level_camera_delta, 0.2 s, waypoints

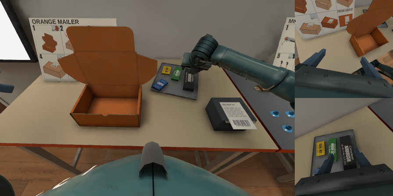R 214 335 511, 15 75 64, 97 1 -25, 64. L -417 216 271, 41 74 54, 80 0 -60, 110. Base. Head 2 47. Camera 428, 0 73 68, 100 0 0

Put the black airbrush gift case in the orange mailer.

R508510507499504498500 L500500500 B500500500
